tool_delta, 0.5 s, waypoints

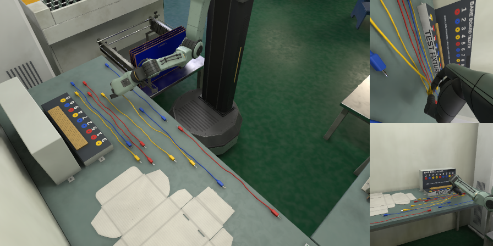R -338 946 975, -42 73 53, -79 -1 -61, 0, tips 23 42 128, 26 69 131, 8 54 75, -14 52 67. Base. Camera 1761, 0 78 63, 100 0 0

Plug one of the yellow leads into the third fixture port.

R522565403500556508501t503518491i502481488m500499500r500500500
